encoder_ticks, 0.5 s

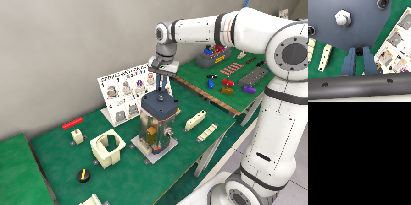R joints -3 8 101 0 71 -126, 513 26 1046, 0 0 -100, 78 63 0, 12. Torso joints 393. Base. Camera 59 390 1451, 61 -46 -65, -54 -84 8
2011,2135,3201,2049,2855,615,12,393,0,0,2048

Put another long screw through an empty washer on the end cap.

2010,2136,3204,2047,2851,1236,8,393,0,0,2048
